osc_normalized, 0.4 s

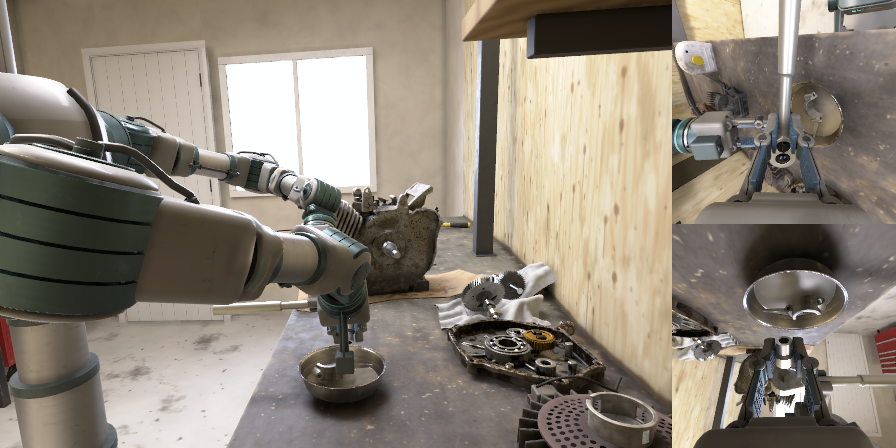R 474 59 108, -1 68 -73, -100 -7 -6, 22. L 417 109 147, 1 -67 -74, 1 74 -67, 13. Base. Camera 523 -597 404, -9 98 -17, 100 8 -5

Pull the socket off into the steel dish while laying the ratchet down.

[0.002, -0.020, -0.062, -0.383, -0.076, 0.191, 1.00, 0.095, 0.306, -0.157, 0.391, -0.030, 0.009, 0.86, 0.000, 0.000, 0.000]
